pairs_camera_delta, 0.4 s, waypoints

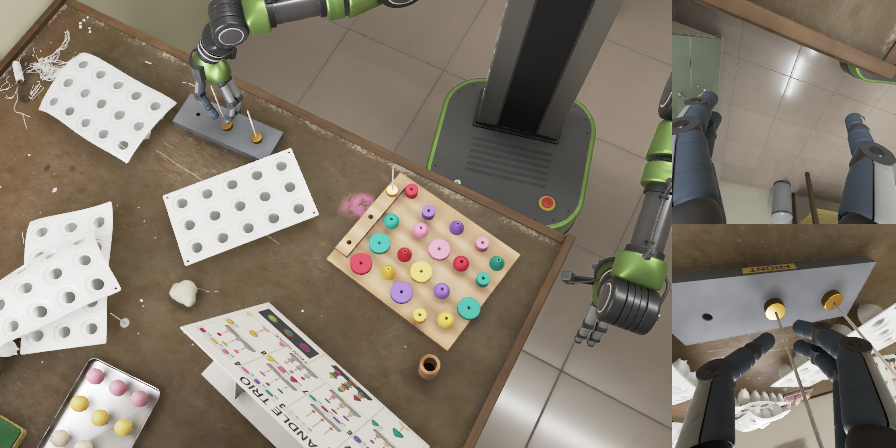R -254 -244 1499, 9 75 65, 90 22 -38, 18, tips 0 -18 145, 12 17 147, -12 17 147. L 483 147 1276, 6 38 93, 28 -90 35, 126, tips 0 75 145, 12 -74 147, -12 -74 147. Camera 1357, -6 -38 -92

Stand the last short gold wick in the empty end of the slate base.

R: position x=+43 y=-28 z=-14 rotation rx=+0.0 ry=-0.2 rz=+0.1 grip=+2 thumb thumb_x=+0 thumb_y=-1 thumb_z=+0 index index_x=+0 index_y=+1 index_z=+0 middle middle_x=+0 middle_y=+0 middle_z=+0 | L: position x=+0 y=+0 z=+0 rotation rx=+0.0 ry=-0.1 rz=+0.0
